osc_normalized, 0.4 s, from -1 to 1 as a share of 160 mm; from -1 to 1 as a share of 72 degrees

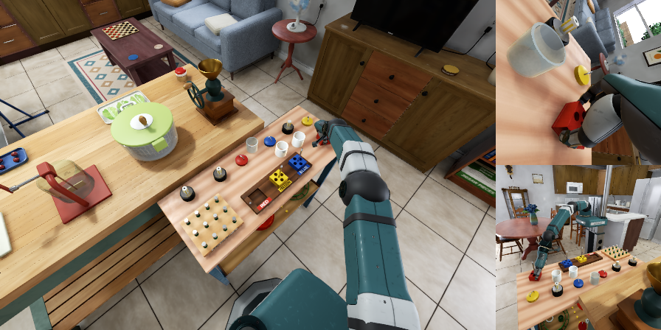R 682 505 31, 32 -14 -94, 44 90 2, 33, tips 15 14 124, 15 80 126, 6 44 73. Base. Head 50 57. Camera -15 227 805, 35 42 -84, 77 -64 0

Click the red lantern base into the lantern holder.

[0.004, 0.003, 0.003, 0.019, 0.040, -0.045, 0.62, -0.006, -0.052, 0.008, -0.006, 0.052, 0.009, -0.001, 0.000, -0.009, 0.000, 0.000, 0.000, 0.000, 0.000]
